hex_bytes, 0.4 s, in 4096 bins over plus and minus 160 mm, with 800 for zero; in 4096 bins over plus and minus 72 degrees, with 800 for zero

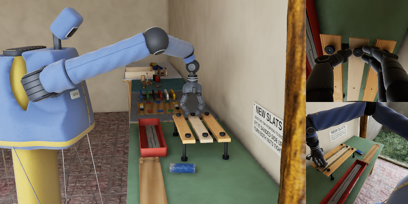R 213 510 1900, -1 100 1, 100 0 8, 27, tips 0 -25 176, 15 25 178, -15 24 178. Base. Camera 650, -1 23 97, 100 3 0

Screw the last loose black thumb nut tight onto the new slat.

80F80B7DF8097F93ECCFE800800800800800800800800800800800800
